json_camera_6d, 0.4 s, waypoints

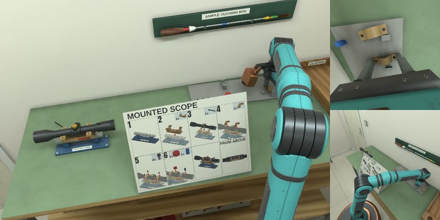R 489 -97 1284, 6 69 72, 23 69 -69, 62. Base. Camera 1757, -7 -69 -72
{"arm": {"position": [0.489, -0.097, 1.284], "rotation": [0.972, -0.205, 0.112, 0.225, 0.689, -0.689], "gripper": 0.062}, "base": [0.000, 0.000, 0.000]}

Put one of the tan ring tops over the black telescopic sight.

{"arm": {"position": [0.486, -0.104, 1.275], "rotation": [0.972, -0.205, 0.112, 0.225, 0.693, -0.685], "gripper": 0.058}, "base": [0.000, 0.000, 0.000]}
